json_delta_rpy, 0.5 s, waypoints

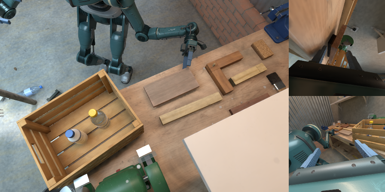R 375 -110 316, -18 97 -18, 98 19 0, 110. L 225 655 48, 97 15 -18, 16 15 98, 64. Camera 745 623 924, -31 -13 -94, -34 94 -1

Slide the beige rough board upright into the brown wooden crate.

{"right": {"position": {"x": 0.1, "y": -0.1, "z": 0.0}}, "left": {"position": {"x": 39.1, "y": 7.2, "z": -0.9}, "rotation": {"roll": 0.0, "pitch": 0.0, "yaw": 0.1}}}
